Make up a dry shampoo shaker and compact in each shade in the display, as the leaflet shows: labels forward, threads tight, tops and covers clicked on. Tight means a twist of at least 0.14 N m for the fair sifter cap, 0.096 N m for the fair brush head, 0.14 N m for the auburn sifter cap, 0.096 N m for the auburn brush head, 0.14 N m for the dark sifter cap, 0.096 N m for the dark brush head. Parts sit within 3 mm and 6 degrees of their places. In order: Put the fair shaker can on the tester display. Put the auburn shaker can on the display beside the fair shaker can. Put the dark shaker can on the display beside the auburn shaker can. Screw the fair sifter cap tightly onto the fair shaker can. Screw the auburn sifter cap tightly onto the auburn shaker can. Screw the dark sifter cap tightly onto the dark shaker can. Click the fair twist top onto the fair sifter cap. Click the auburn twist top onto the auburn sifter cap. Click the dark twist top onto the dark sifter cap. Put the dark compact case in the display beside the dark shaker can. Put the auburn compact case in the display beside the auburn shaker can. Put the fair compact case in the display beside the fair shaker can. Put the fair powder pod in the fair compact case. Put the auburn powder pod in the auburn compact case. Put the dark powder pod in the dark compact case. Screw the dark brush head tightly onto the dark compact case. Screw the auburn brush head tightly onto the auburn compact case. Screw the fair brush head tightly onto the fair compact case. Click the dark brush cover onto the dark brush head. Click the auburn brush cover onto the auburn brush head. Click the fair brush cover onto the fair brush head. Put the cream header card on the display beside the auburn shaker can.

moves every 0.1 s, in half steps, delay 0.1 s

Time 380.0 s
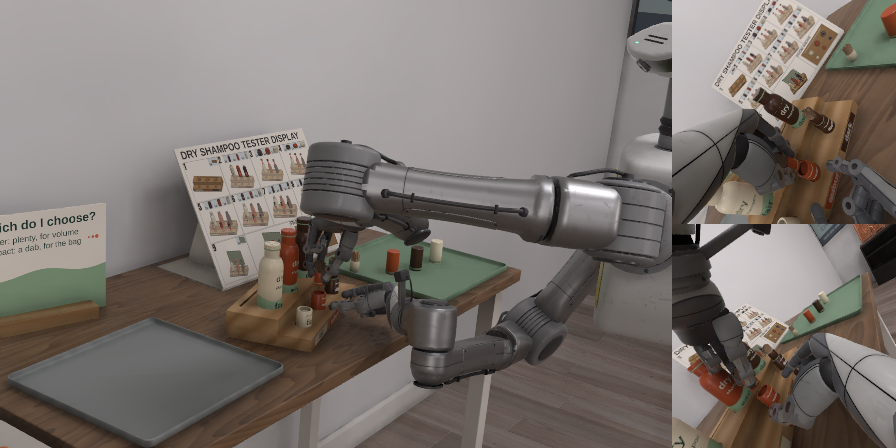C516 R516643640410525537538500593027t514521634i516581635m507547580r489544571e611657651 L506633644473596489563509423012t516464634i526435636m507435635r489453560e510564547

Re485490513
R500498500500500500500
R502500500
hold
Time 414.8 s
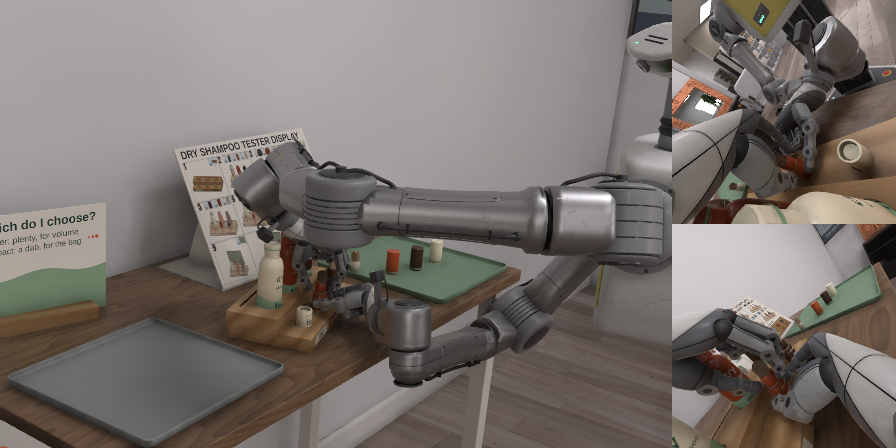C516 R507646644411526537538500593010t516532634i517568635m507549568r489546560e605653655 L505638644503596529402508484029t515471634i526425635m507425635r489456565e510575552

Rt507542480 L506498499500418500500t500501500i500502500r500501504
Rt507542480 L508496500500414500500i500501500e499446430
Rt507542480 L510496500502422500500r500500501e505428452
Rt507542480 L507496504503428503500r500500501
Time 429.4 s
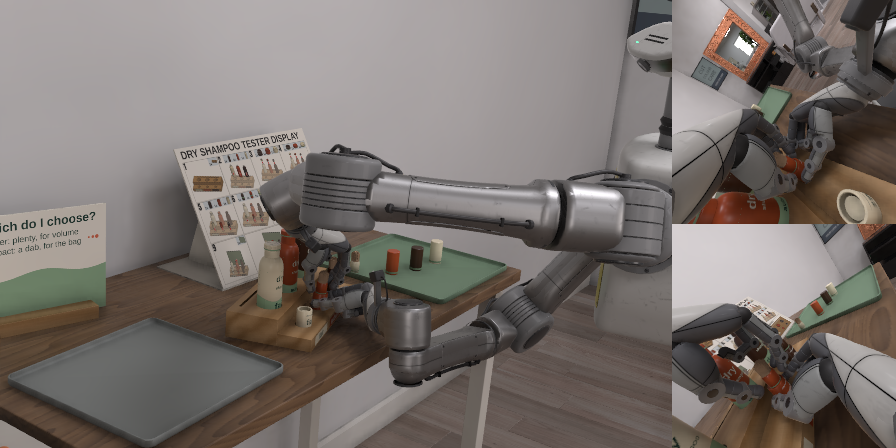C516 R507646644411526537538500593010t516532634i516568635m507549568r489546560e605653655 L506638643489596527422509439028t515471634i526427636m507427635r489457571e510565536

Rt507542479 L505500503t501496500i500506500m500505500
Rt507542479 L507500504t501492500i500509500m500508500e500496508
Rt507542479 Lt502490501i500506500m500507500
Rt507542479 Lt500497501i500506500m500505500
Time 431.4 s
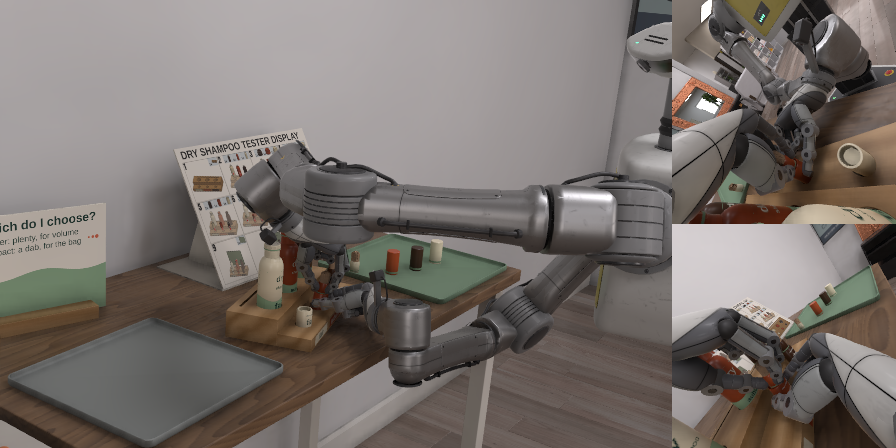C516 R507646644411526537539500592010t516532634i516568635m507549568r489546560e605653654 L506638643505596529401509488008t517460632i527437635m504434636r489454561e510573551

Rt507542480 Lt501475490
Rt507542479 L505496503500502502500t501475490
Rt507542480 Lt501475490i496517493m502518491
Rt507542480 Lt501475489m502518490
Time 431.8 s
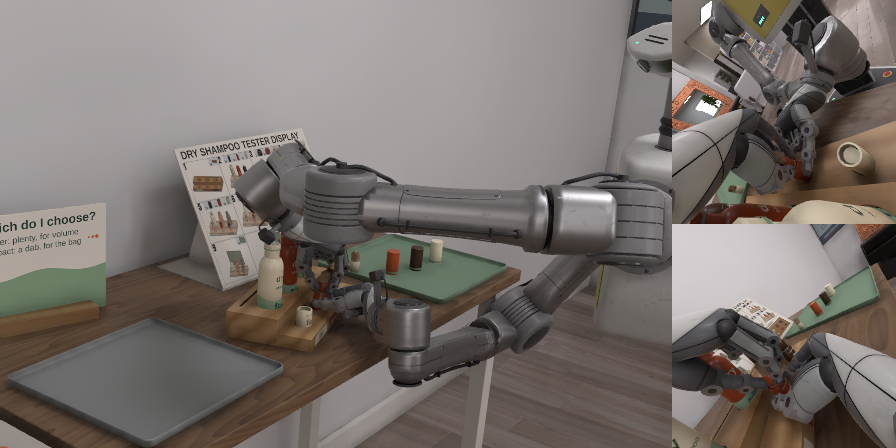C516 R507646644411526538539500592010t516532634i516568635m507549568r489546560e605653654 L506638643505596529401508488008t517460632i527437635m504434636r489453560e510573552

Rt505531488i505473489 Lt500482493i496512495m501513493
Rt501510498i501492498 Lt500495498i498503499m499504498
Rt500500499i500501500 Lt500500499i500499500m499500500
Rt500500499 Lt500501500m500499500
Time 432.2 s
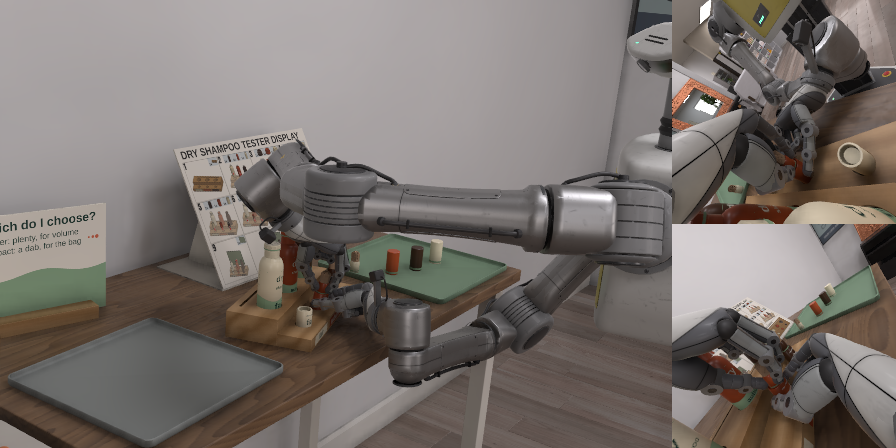C516 R507646644411526538539500592011t515531634i517569635m507549568r489546560e605653654 L506638643504596529401508488010t517461633i526436635m504434636r489453560e510573552

Rt500500499 L503498503i500499500
Rt500500499i500501500 Lt500501500m500500499
Rt500498500i500503500 Lt500502500i500497500m499497499
Rt499493500i500508500m500500502r500499503 Lt499508500i500492499m500493499r500502504
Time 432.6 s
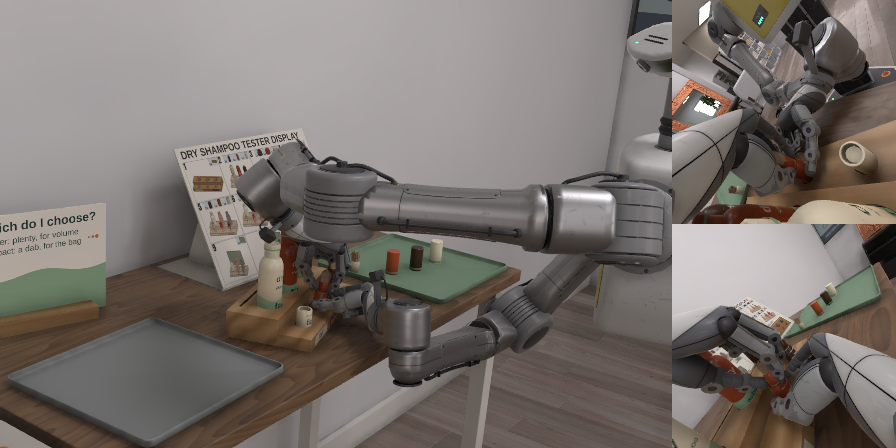C516 R507646645411526537538500592014t515529633i516571635m507549568r489546560e605653655 L506638644505596529401508489014t516463633i527434636m504432636r489453560e510573552

R509496498t498490501i500510500m500498507r500499506 L502492500t498511501i499490499m501492499r500501505
R525492491t499493501m500498508r500499506 L502470500t499507501i499494500m503496500r500501506
R542486479i500503500m500498508r500499506e509506496 L504442501498498500500m503500500r500501506e500468502
R553480454500496500500m500500506r500499505e511506498 L506412501497492503500r500501505e501444494
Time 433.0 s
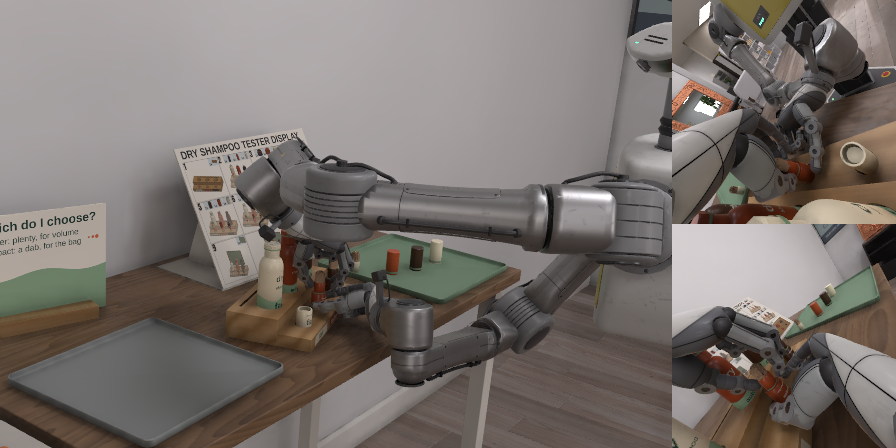C516 R509646644411526537538500593027t514521634i516580635m507547574r489545566e606654654 L506636644505596529401508489032t515472633i526425635m505424635r489455565e510572552

R548482433500492500500t500501500r500499504e495498493 L505392507494480507500r500502504e502430490
R514490417500488498500e471484481 L505390524490460510500r500501502e506416491
R478498415500486498500m500500501e455472472 L504408548488444516500e513412507
R467502437498488498500e459472474 L507460577489436520500e517428533
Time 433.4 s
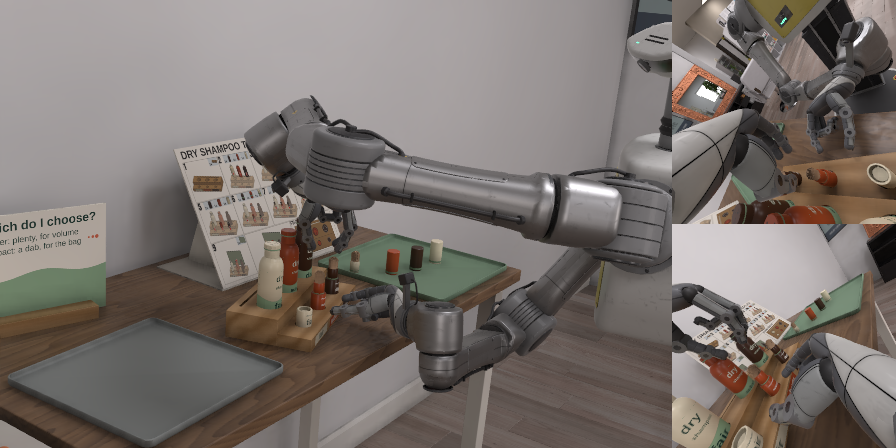C516 R516643631409526532533500594027t514521634i516581635m507547579r489544571e605653653 L506616646496597524404503474031t515473634i526425635m507426635r489457571e511557549

R476502462498492498500e470478485 L517512598493434521500e520446560
R488502481e483488492 L537548602497436522500e527448572
R494500489498496500500 L551558591503440523500
R499498494 L556550572508450518500e545432582
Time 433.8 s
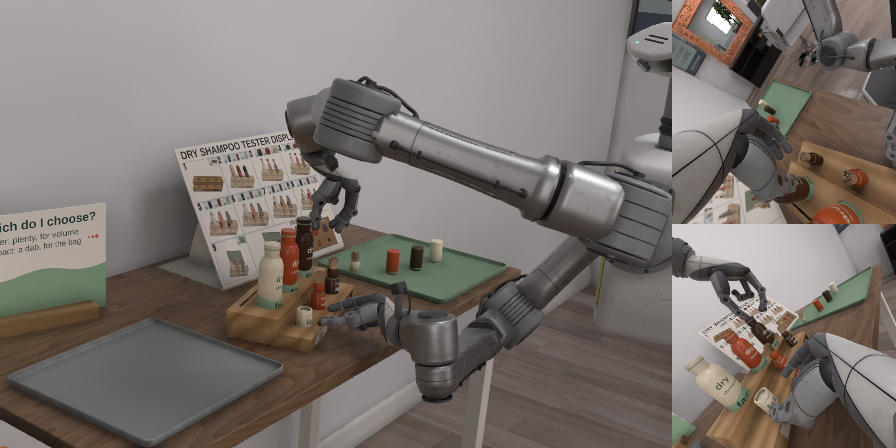C516 R511644621408527527528499596027t514521634i516581635m507547580r489544571e599649649 L508615663474596510426487433031t515472634i526425635m507426635r489457571e515543560

R501496496 L549540558512458513500e559426587
L542536550510462510500e554450582
L543536563510460508500e520522566
L545534582515454507500e492584554
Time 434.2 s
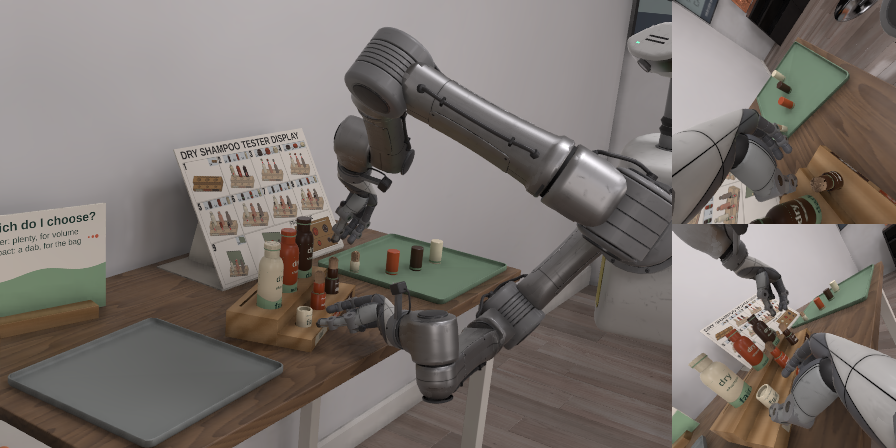C516 R510643620407527526527500596027t514521634i516581635m507547580r489544571e598649648 L517624676462592503454484412031t515472634i526425635m507426635r489457571e526529577

L540522599521446507500e496604565
L533508610524442503500e517592580
L527502617525440499500e537582590
L525506616525440497500e553582596
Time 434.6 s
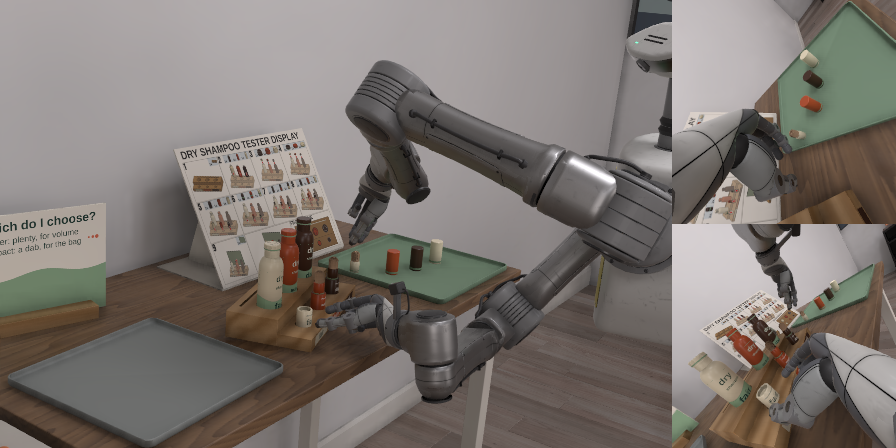C516 R510644620407528525527500596027t514521634i516581635m507547580r489544571e598649648 L524629695459591498490494401031t515472634i526425635m507426635r489457571e528544591

L517518590521454498500e549572576
L510528549515474499500
L504528517508488500500
L501520504504494501500
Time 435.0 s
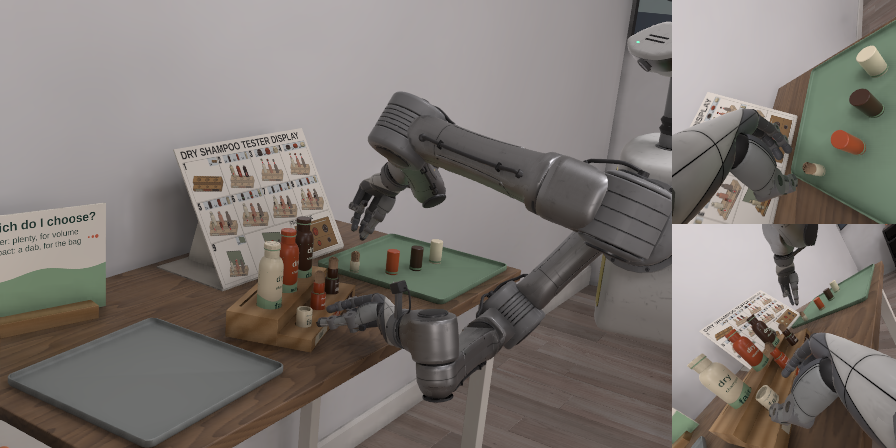C516 R510643620407528525526500596027t514521634i516581635m507547580r489544571e598649648 L527632713462593497523506403031t515472634i526425635m507426635r489457571e537557606

L502512502
L504506501502498500500
hold
hold
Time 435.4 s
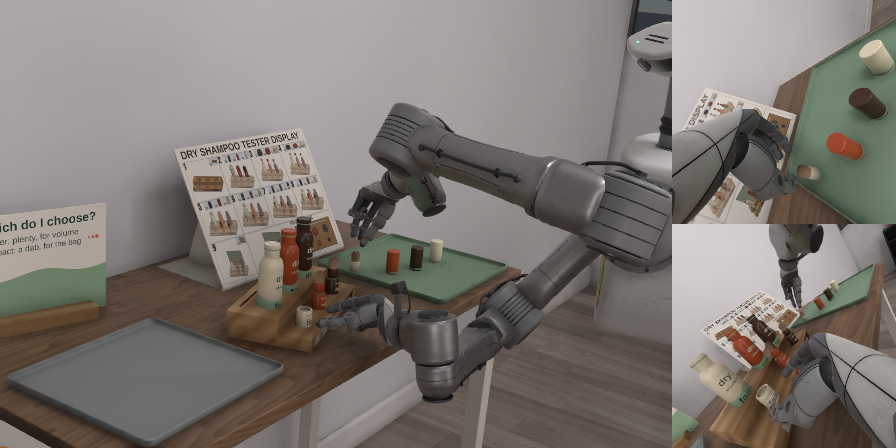C516 R510644620407528525526500596027t514521634i516581635m507547580r489544571e598649648 L527635714463593497526508404031t515472634i526425635m507426635r489457571e538561608

hold
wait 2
R500498498 L501498496
hold
hold
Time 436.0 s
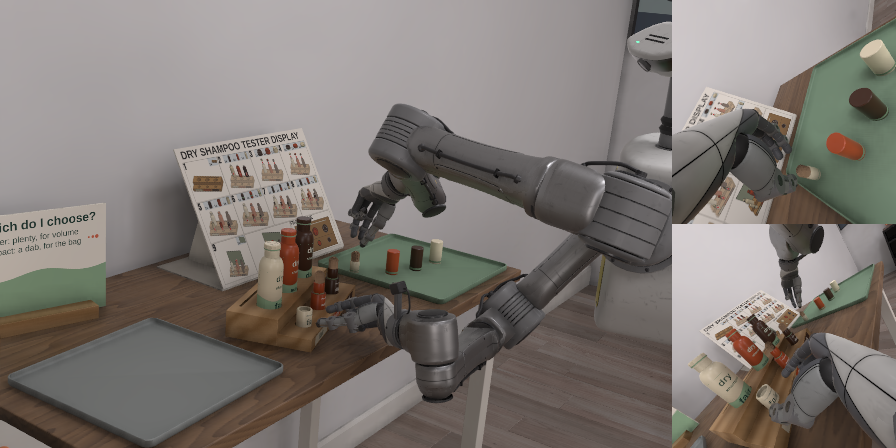C516 R510644620407528525526500596027t514521634i516581635m507547580r489544571e598649648 L527635714463593498526508404031t515472634i526425635m507426635r489457571e537561607

hold
hold
Le491536494
Le482570488
R500500498 L500500498e485588484
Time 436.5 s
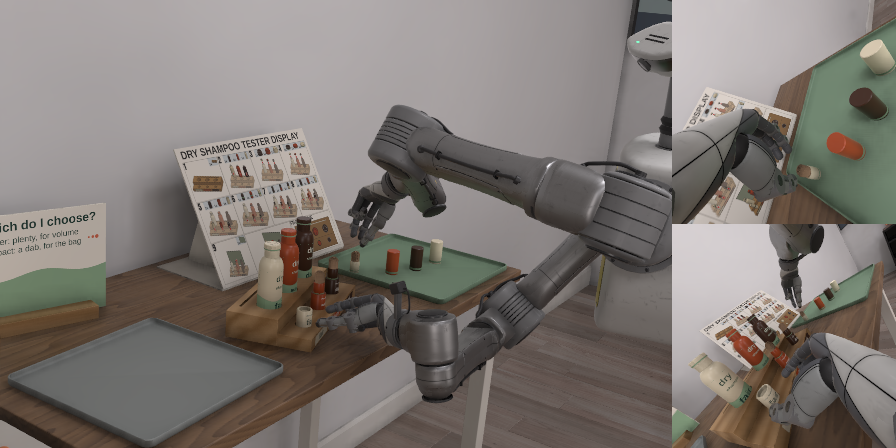C516 R510644620407528525526500596027t514521634i516581635m507547580r489544571e598649648 L527635714463593498526508404031t515472634i526425635m507426635r489457571e536563607

Le493588486
Le502586492
Le509584496
Le511562498
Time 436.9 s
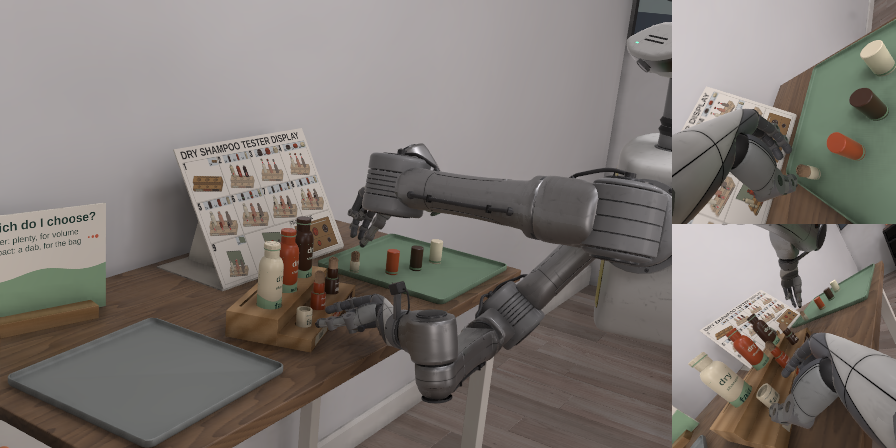C516 R510644620407528525526500596027t514521634i516581635m507547580r489544571e598649648 L527635714463593498526508404031t515472634i526425635m507426635r489457571e534580604

hold
hold
R502498498 L500498498
hold
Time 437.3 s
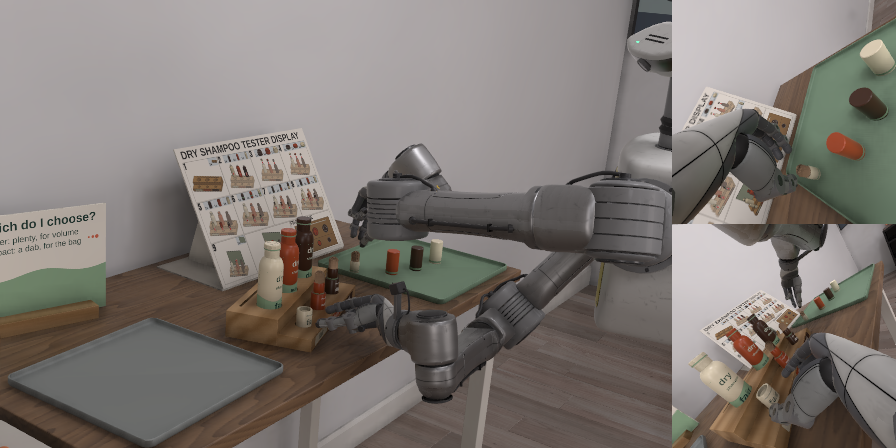C516 R510644620407528525526500596027t514521634i516581635m507547580r489544571e598649648 L527635714463593498526508404031t515472634i526425635m507426635r489457571e536588603

R500498500 L498502498
R489502502 L494514499
R478504505 L488530499500500502500
R470506508500502500500 L490544500
R465508509e493496484 L494550499
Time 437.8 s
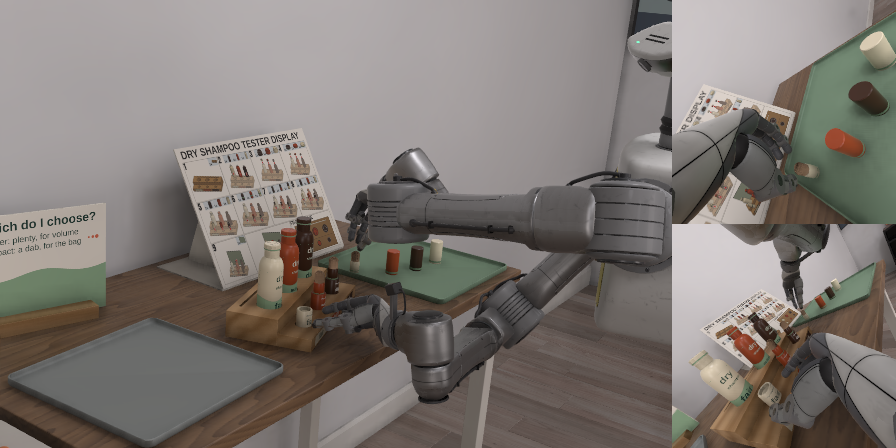C516 R508644620407528526527500596027t514521634i516581635m507547580r489544571e598648647 L526639714462593497526508404031t515472634i526425635m507426635r489457571e536589603

R470508508e498500483 L500548498502500500500
R480506506e501500486 L503536497
R491500502e499498494 L504518499
hold
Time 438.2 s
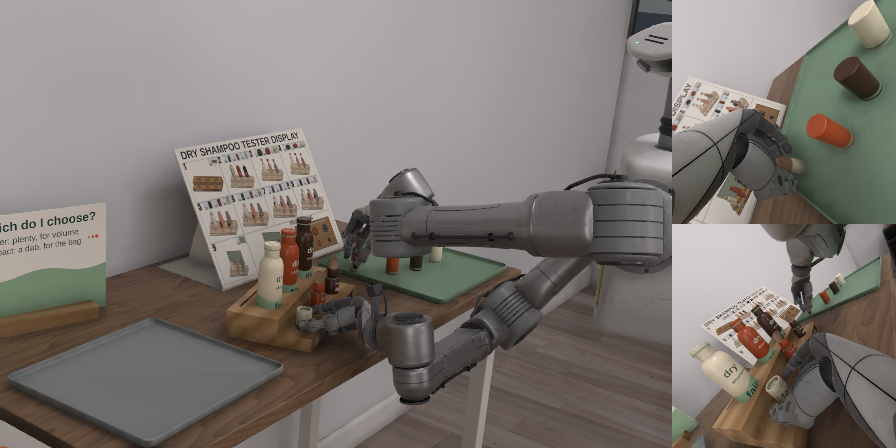C516 R501646622408528527528500596027t514521634i516581635m507547580r489544571e597648644 L525648714462592498526508404031t515472634i526425635m507426635r489457571e538595603

hold
hold
Rt500502500i500498500 L500498498i499502500m500502500
Rt501506500i500495500 L500500498500498498500t501496500i499505500m500505500
Rt502509500i500492500 Lt501493501i500509500m500508500
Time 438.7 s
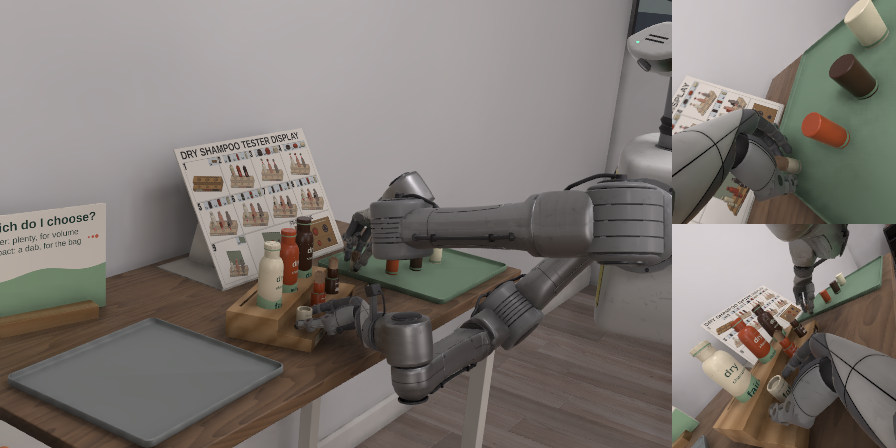C516 R501646622408528526527500596026t514521634i516581635m507547580r489544571e597647644 L525649714462592498526509404030t515472634i526426635m507426635r489457571e538596603

Rt502510500i500490500 L502500498500500500500t502490501i500510500m500510500
Rt501510500i500489500 Lt501491500i500505500m500505500
Rt500502499i500497499 Lt500500499i500501500m500505500
Rt500507498i501493498m500500498r500500498 L500498498t500494498i499504499m500502499
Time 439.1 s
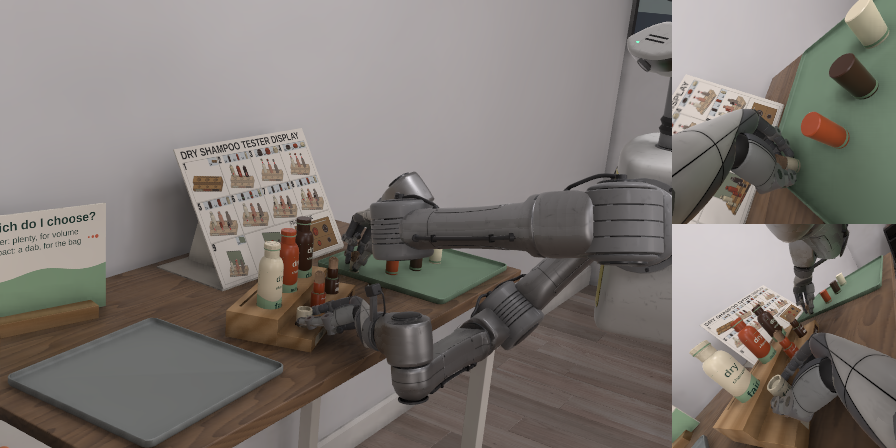C516 R501646622408528526527500596012t515531634i516571636m507547580r489544571e597647644 L525650714463593498527509404015t516466635i526434636m507435636r489457571e538596603

Rt501514495i502487495m500500496r500500497 Lt501488496i499507497m500505497r500500497
Rt501516495i502486496r500500497 Lt501486496
Rt501516496i502485496m500500497r500500497 L502494498t501487496i499507498r500500497
Rt501516496m500500497r500500497 L502472498t501488497r500500497
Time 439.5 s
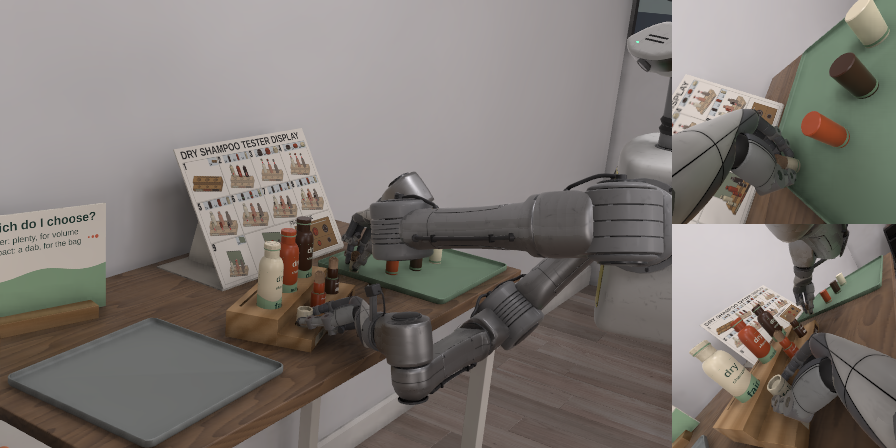C516 R501646622408528526527500596010t516532634i517570635m507547577r489544568e597647644 L525650714463593498527509404013t516465634i526435635m507436635r489457569e538596603

Rt501516496m500500497r500500497 L504448493t501488497r500500497
Rt501516495m500500497r500501497 L507430469500496498500t501488497r500500497e470466479
Rt501515495m500500497r500501497 L511428439500492498500t501487496m499505498r500499497e454466457
Rt501515495m500500497r500501497 L516444411500488498500t501485495i498508497m499506498r500499497e448480439
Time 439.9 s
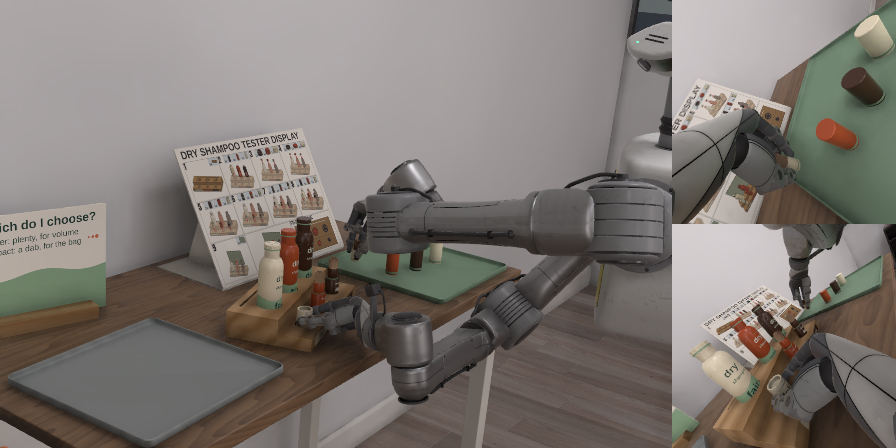C516 R501646622408528526527500596010t516532634i516570635m507547573r489544565e597647644 L525641712463593498528509404013t516465634i526435636m507436635r489457565e534592601

Rt501515495m500500497r500501497 L521468394498488498500t501484495i498509497m499507498r500499497e450498430
Rt501515495m500501497 L523486386499488496500t501483495i498510497r500499498e455508426
Rt501515496r500501498 L521490386499486496500t501484495
Rt501515496 L522492384499486496500t501484494r500498499
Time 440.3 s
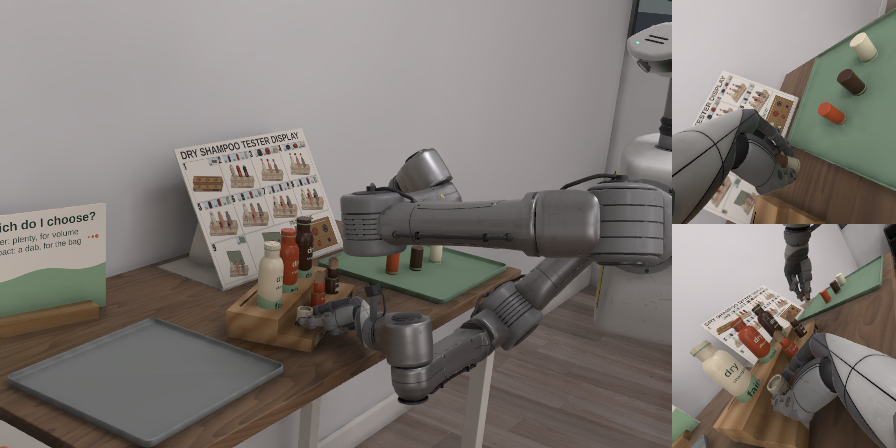C516 R501646622408528526527500596010t516533634i516570635m507547569r489546561e597648644 L529633691464593497535510407012t516464634i526435636m506437635r489455561e524590586

Rt501515496m500501499 L522492384497486497500t501484495i498511496
Rt501515495 L517492385497486497500t501484495
Rt501515495 L509492387497486497500t501484495e476506425
Rt501515495 L490492387499486496500t501484494e476500413
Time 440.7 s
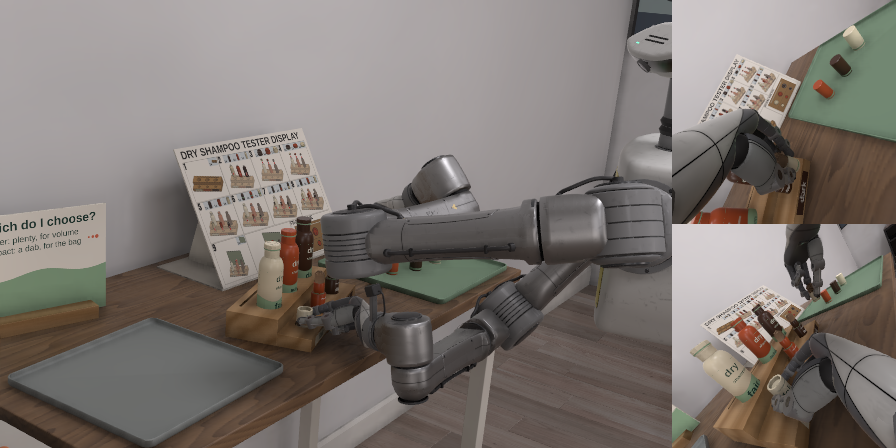C516 R501646622408528526527500596011t516532634i516570635m507549568r489546560e597648644 L533631667467594494544510411011t516464634i526435636m506437635r489453560e518594570

Rt501515496 L470490393499486496500t501484495e477496403
Rt501515496 L446490402498486498500t500484495e480492397
R502500500t501515496 L427490414498488498500t500484495e486486397
Rt500515496 L415490424498488498500t500484495
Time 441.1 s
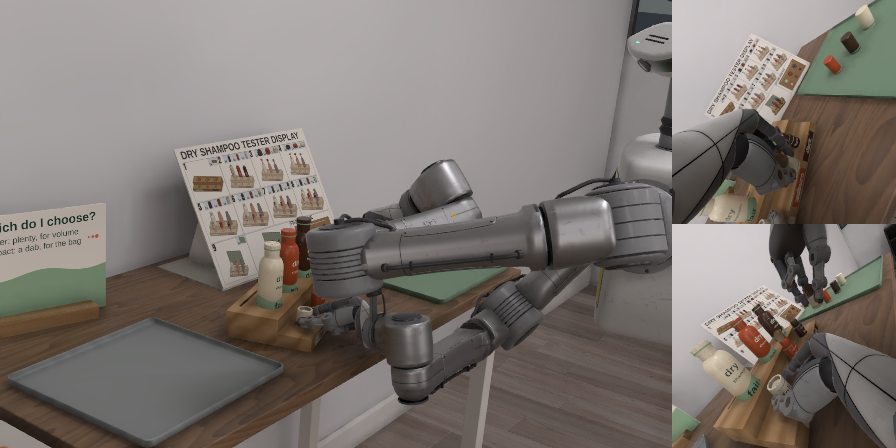C516 R501646622408528526527500596011t516532634i516570635m507549568r489546560e597648644 L527629645469595492552510415011t516464634i526435636m506437635r489453560e513594550

Rt500515495 L409490429498486498500t500484495
Rt500515495 L411496431498486498500t500484495
Rt500515495 L416502436500488498500t500484495
Rt500515496 L442510456500492500500t500484495
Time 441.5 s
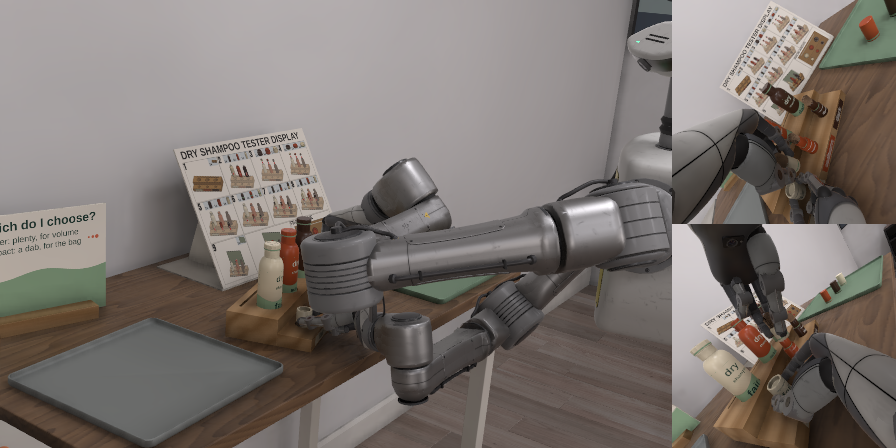C516 R501646622408528526527500596011t516532634i516570635m507549568r489546560e597647644 L509628629473596489560508420011t516464634i526435636m506438635r489453560e512590530

Rt500515496 L472520477500494500500t500484495e505504470
Rt500515496 L491518494t500484495
Rt500515496 L497512497t499489497i498508498m501502499
Rt500516495 L498506498t499489497
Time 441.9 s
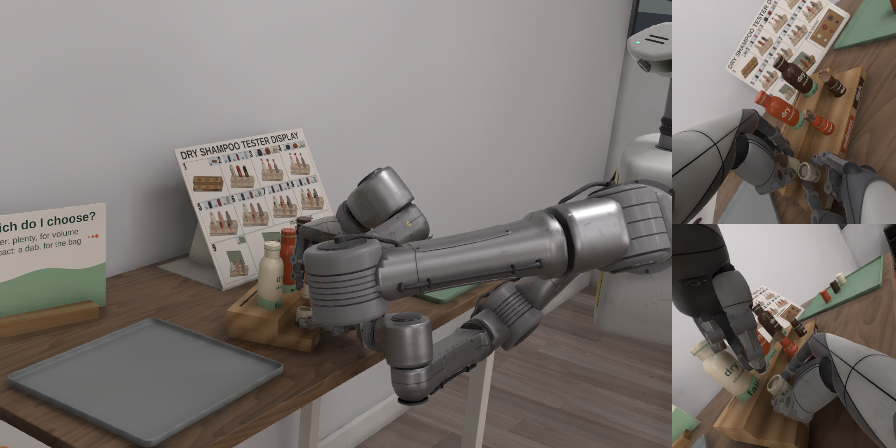C516 R501646622408528526527500596011t516532634i516570635m507549568r489546560e597648644 L500631623474596488564508423011t516464634i526435636m506438635r489453560e513591522

Rt500516495 Lt499489497i498508497
Rt500516495 L502500500t499489497
Rt500515495 L502500500t499489497
Rt500515496 Lt499489496
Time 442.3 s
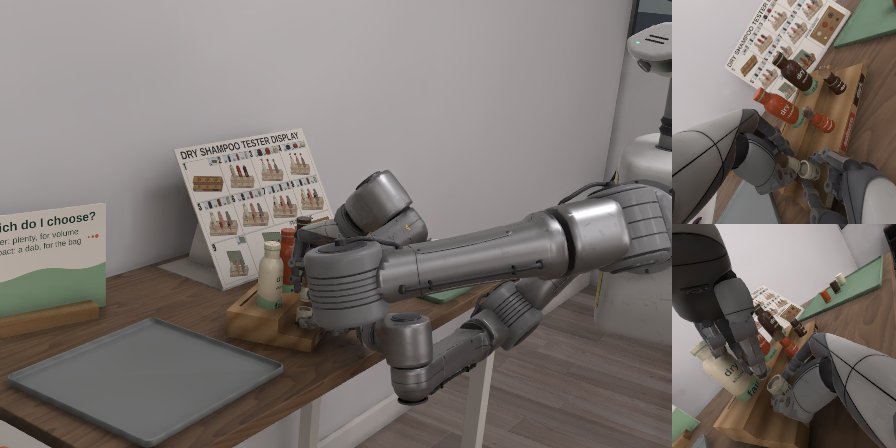C516 R501646622408528526527500596011t516532634i516570635m507549568r489546560e597648644 L500632622474596488564508423012t516464634i526435636m507437635r489453560e514591521

Rt500515496i503485495 Lt499489497
Rt500515496 Lt499489497
Rt500515495 Lt499489497
Rt500516495 Lt499489497
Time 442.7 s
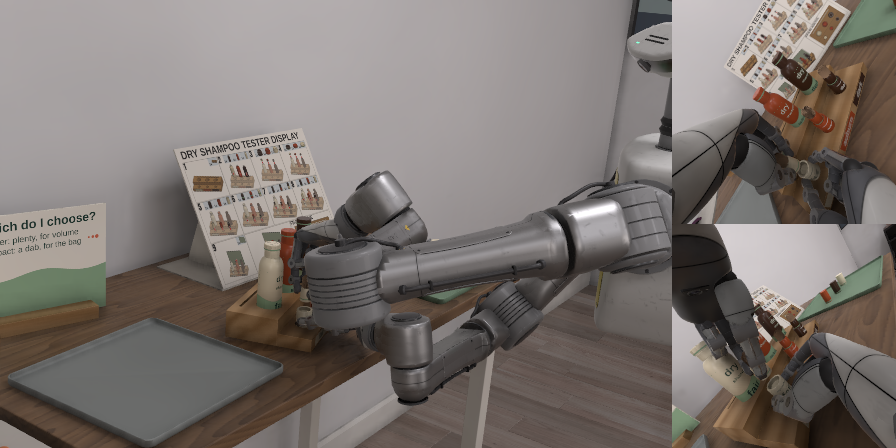C516 R501646622408528526527500596011t516532634i517569635m507549568r489546560e597648644 L499633622474596488564508423012t516464634i526435635m507437635r489453560e514591521

Rt500516495 Lt499489497
Rt500516496 L503498503t499489497
R503496503t500516496 Lt499489497
Rt500516496 L503496503t498489497
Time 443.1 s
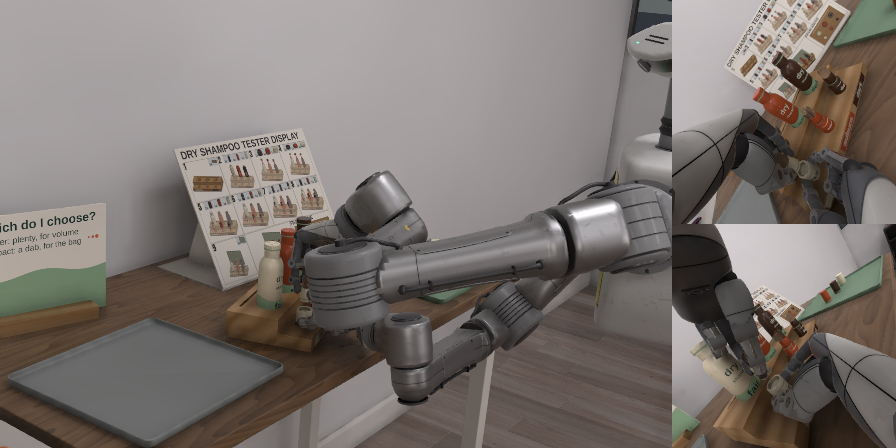C516 R501646622408528526527500596011t516532634i518569635m507549568r489546560e597648644 L500633622474596488564508423012t516464634i526435635m507437635r489453560e514591521

Rt500516495 Lt498489497
Rt500516495i501486496 Lt498489497
Rt500516495 Lt498489497
Rt501516495 L502506500t499487496i498509497m500504498
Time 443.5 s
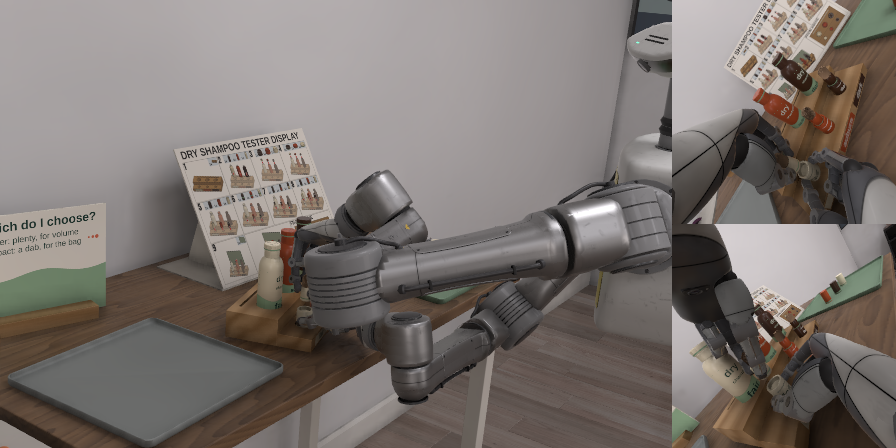C516 R501646622408528526527500596011t516532634i517569635m507549568r489546560e597648645 L500632623474596488564508423012t516464634i526435635m507437635r489453560e514591522

Rt500516495 L500518500500500498500t499486495i498510497
Rt500516495 L498524500t499486495
Rt500515495 L500520500t499486496
Rt500515495 L502512500500514500500t498487496
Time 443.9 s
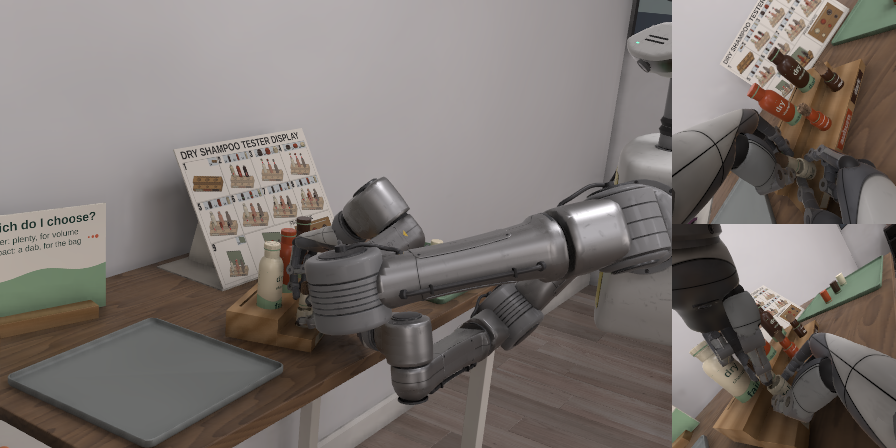C516 R501646622408528526527500596011t516532634i516570635m507549568r489546560e597648645 L499636622475596488564508423012t516464634i526434636m507437635r489453560e514593521

Rt500515495 L504504499500538500500t498487496
Rt500515495 L503502497500562500500t499485495e508466438
Rt500516495 L501502496502582500500t499483494i498511496m500505498
Rt500515496i503485495 L501502496500594500500t499481493i498512495m500506497
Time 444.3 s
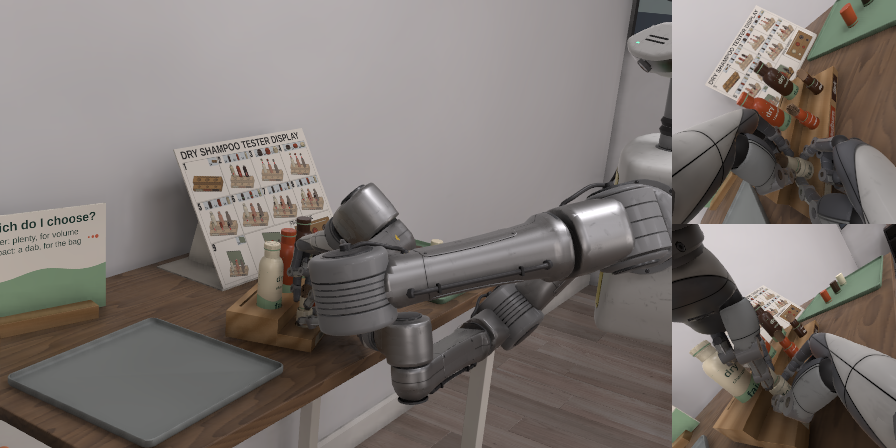C516 R501646622408528526527500596011t516532633i516570635m507549568r489546560e597648645 L499637623472596496537507407012t516464634i526435636m507437635r489453560e515591514

Rt500515496 L501502496500598498500t499480493i498513495
Rt500515496e498498500 L498502498502590498500t499480493e494386499
Rt500515496 L497502497502576498500t499480493
Rt500515496 L494502499500564498500t499480493i497512496e492456525
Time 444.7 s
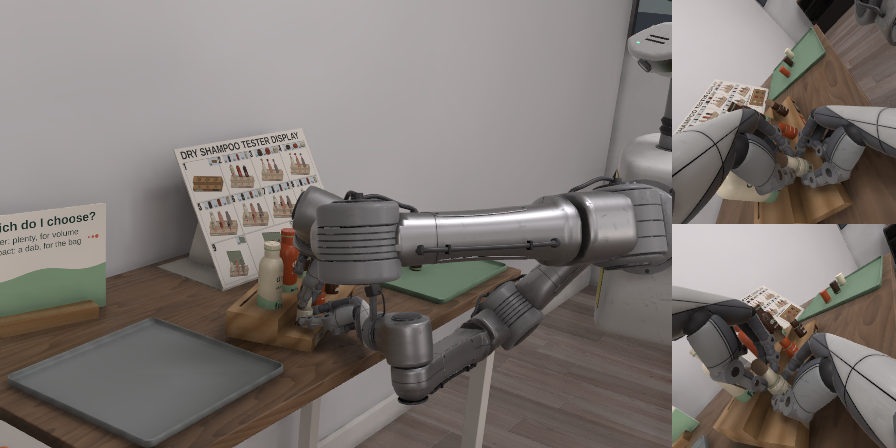C516 R501646622408528526527500596011t516532634i517570635m507549568r489546560e597648645 L499637623475596514472507404011t516464634i527435635m507438634r489453560e515572507

Rt500516496 L496502499500570500500t499481493e490530528
Rt501516495 L500502500500584500500t499481493
Rt501516495 L500502500498594498500t499481494
Rt501516495 L499500504498598498500t499481494
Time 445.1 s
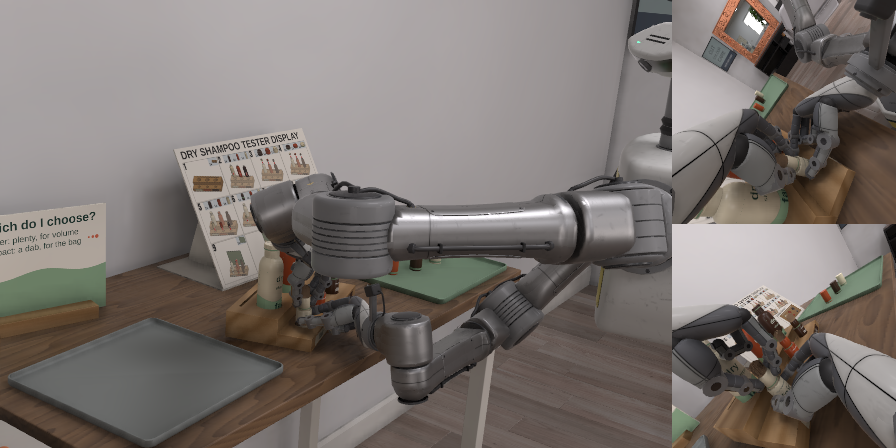C516 R501646622408528526527500596011t516532634i517569635m507549568r489546560e597647645 L498637622486596526427507432011t516463634i526435635m507437634r489453560e514572513

Rt501516495 L501500504498590498500t499481494
Rt501516495 L501500504498578500500t499481493i497514495e488514600
Rt501516495 L502500502498554500500t499481493
Rt501516495 L503500503498528500500t499481493
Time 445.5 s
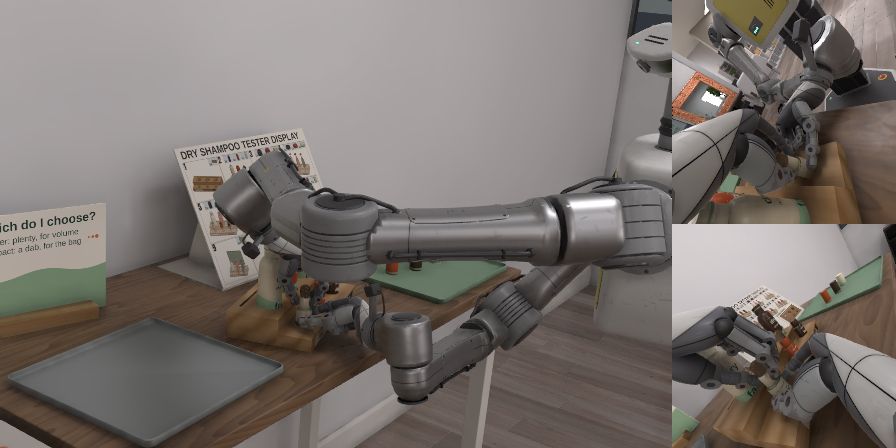C516 R501646622408528526527500596011t516532634i517569635m507549568r489546560e597648645 L498637623503595529401508485011t516463634i526435635m507437634r489453560e510579531

Rt501516495 Lt499481493
Rt501516495 Lt499481493
Rt501515496 Lt499481493
Rt501515496 Lt499490497i498507498m500503499
Rt501515496 Lt500499500i500501500m500501500
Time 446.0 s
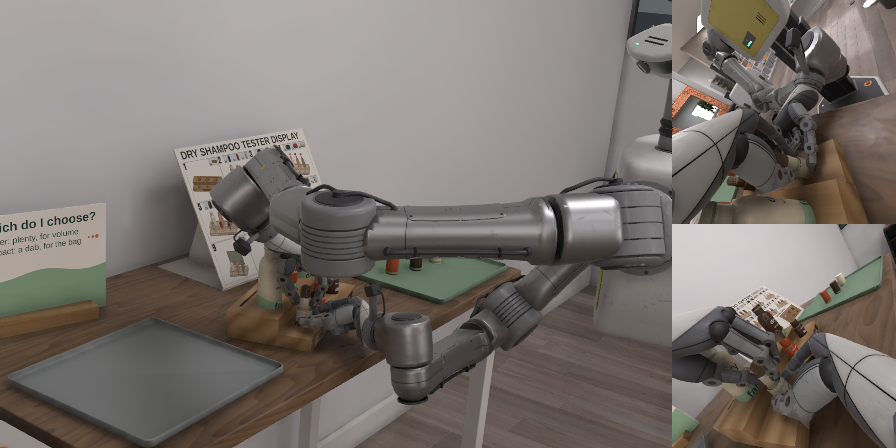C516 R501646622408528526527500596011t516532634i517570635m507549568r489546560e597648645 L499637623506596529401508492011t516463634i526435635m507437634r489453560e510579535

Rt501516495 Lt500501500i500499500m500499500
Rt501516495
Rt501516495 Lt500501500i500499500m500499500
Rt501515495 Li500499500m500498500
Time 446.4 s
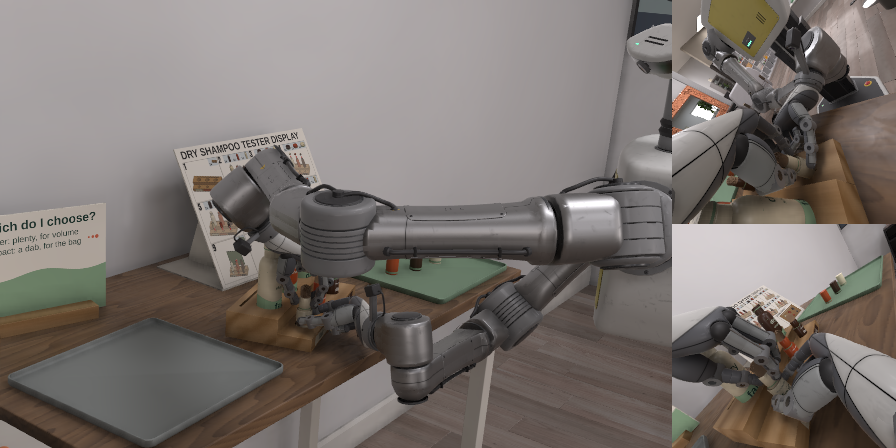C516 R501646622408528526527500596011t516532634i517570635m507549568r489546560e597648645 L499637623506596528401508492015t516465634i527433636m507436635r489453560e510579535

Rt501515496 Lt499504500i500495500m500494500
Rt501515496 Lt499507499i499493499m500492500r500502505
Rt501516496 L504498501500486500500t499506500i499495500r500503507
Rt501516495 L504498501500462500500i499498500r500503507
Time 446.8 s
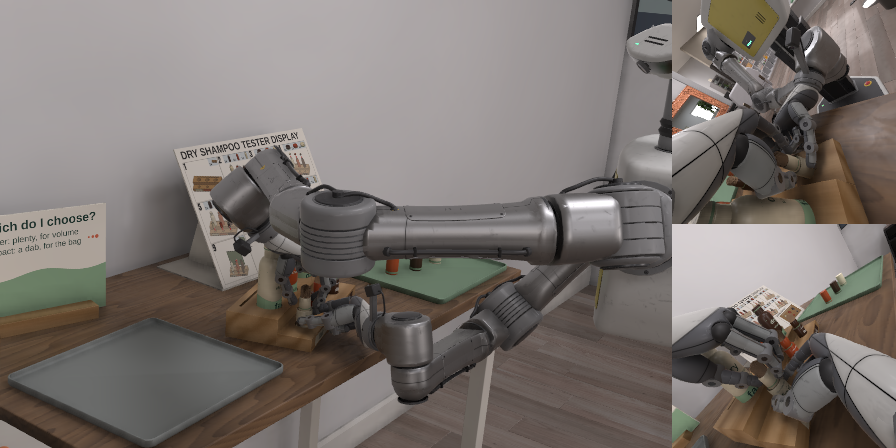C516 R501646622408528526527500596011t516532634i517569635m507549568r489546560e597648645 L499638623506596528401508492026t515470634i526427635m507429635r489455563e510579535

Rt501516495 L506498499500436500500r500501506
Rt501516495 L507496497500418500500i500501500e512480410
Rt501516495 L507496497500406502500t500499500
Rt501516495 L506496501502402502500r500500501e515448423
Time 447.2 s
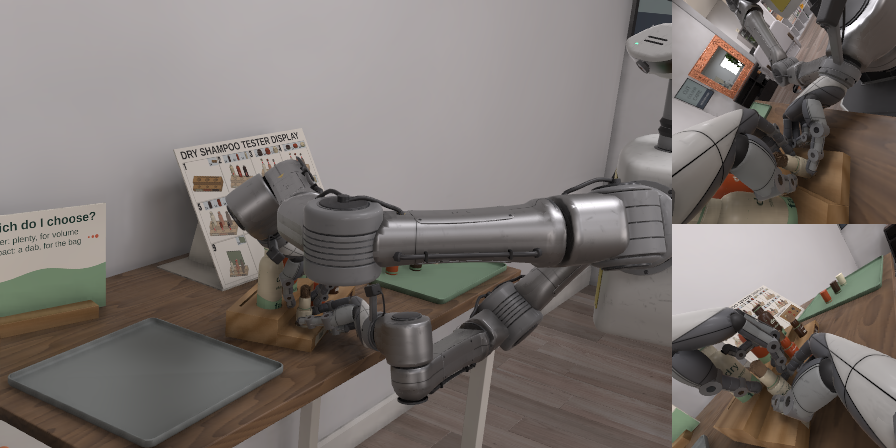C516 R501646622408528526527500596011t516532634i517570635m507549568r489546560e597648645 L498638623492596526416507446030t515473634i526426635m507427635r489456570e511577522

Rt501516495 L508496502504410501500e514438448
Rt501516495 L510494502504424499500e512448466
Rt501516495 L512496503504436499500e508494471
Rt501516495e498498498 L513500505504434501500e508574471
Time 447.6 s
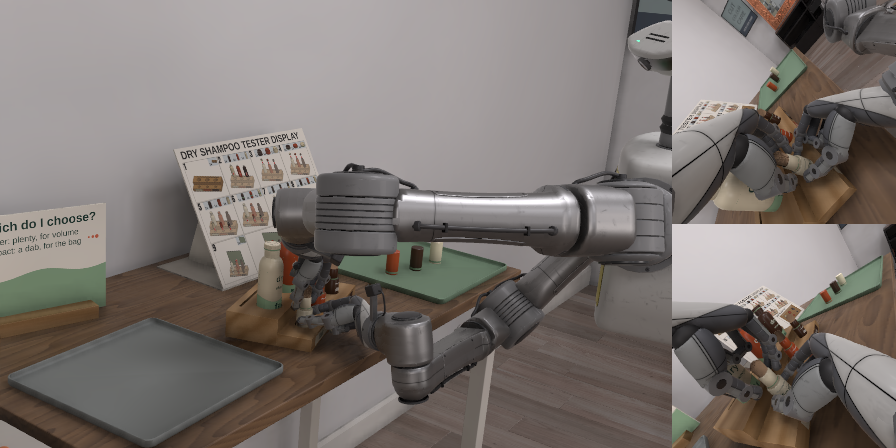C516 R501646622408528526527500596011t516532634i517570635m507549568r489546560e597647645 L499638623478596516462507408029t515472634i526427635m507427635r489457571e514565511

Rt501516495 L509498504502420502500e510624484
Rt501516495 L507500504502406502500e506626510
Rt501516495 L503494507503400503500e499596541
Rt501516495 L502494509503406505500
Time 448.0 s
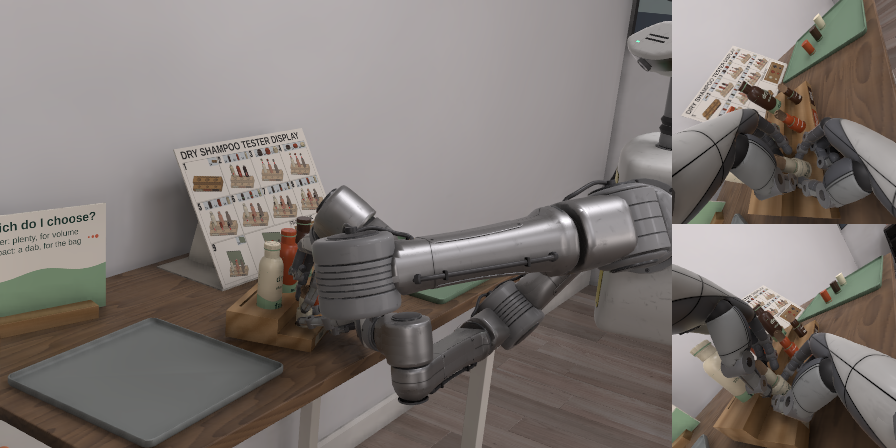C516 R501646622408528526527500596011t516532634i517570635m507549568r489546560e597647645 L500638623473596501520507402028t515472634i526427635m507427635r489457571e516583508

Rt501516495 L502494509501420504500
Rt501516495i501486496 L505496505499444504500
Rt501516495 L504496501499472504500
Rt502516495 L504498501500490502500
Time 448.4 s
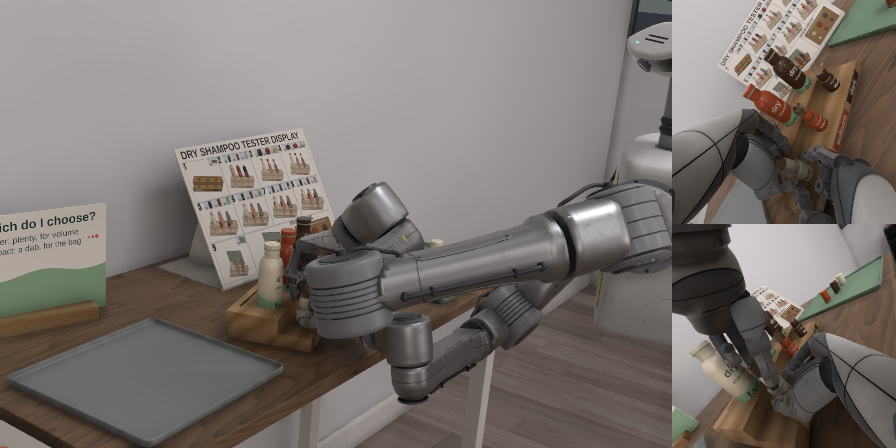C516 R501646622408528526527500596011t516532634i517570635m507549568r489546560e597648645 L500637623474596489564508423028t515472634i526427635m507427635r489457571e515594521

Rt501515496 L504498501
Rt501515496 L502498500
Rt501515496 L502498500t500497500i500503500m500502500
Rt501516495 L506498501t501494500i500507500m500506500
